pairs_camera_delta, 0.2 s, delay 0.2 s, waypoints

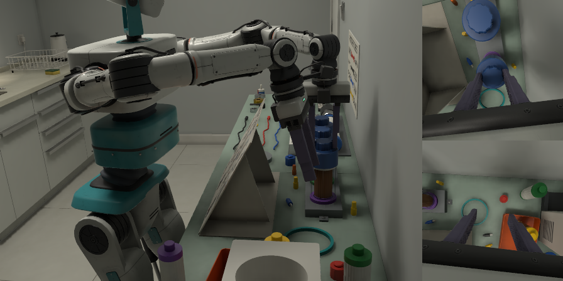R 218 59 1009, 31 92 24, -29 33 -90, 72. L 307 6 1261, 7 94 33, 97 2 -25, 47. Base. Camera 1444, -7 -94 -33

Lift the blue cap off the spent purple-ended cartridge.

R: position x=+0 y=+0 z=+0 rotation rx=+0.3 ry=+0.0 rz=+0.2 | L: position x=+0 y=-2 z=+0 rotation rx=-3.6 ry=-48.5 rz=-17.2 grip=-13 | base forward=+0 left=+0 turn_left=+0.0
